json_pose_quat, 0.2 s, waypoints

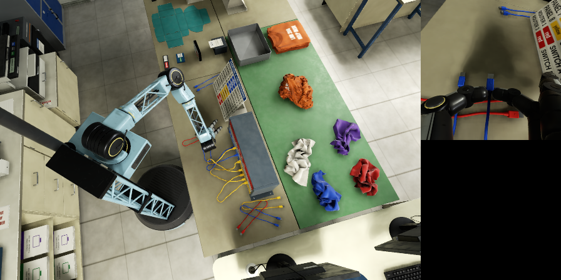R 547 -191 54, 55 45 -70, 73 -67 14, 6, tips 0 -17 158, 30 102 174, 0 12 161, -30 114 166. Camera -26 -639 1659, 30 22 -93, 48 -88 -5
{"arm": {"position": [0.547, -0.191, 0.054], "rotation": [0.092, -0.833, -0.396, -0.375], "gripper": 0.006, "thumb": [0.000, -0.017, 0.158], "index": [0.030, 0.102, 0.174], "middle": [0.000, 0.012, 0.161], "ring": [-0.030, 0.114, 0.166]}}

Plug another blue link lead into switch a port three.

{"arm": {"position": [0.537, -0.190, 0.083], "rotation": [0.090, -0.834, -0.394, -0.375], "gripper": 0.000, "thumb": [0.000, -0.004, 0.150], "index": [0.030, 0.107, 0.170], "middle": [0.000, -0.006, 0.149], "ring": [-0.030, 0.119, 0.162]}}
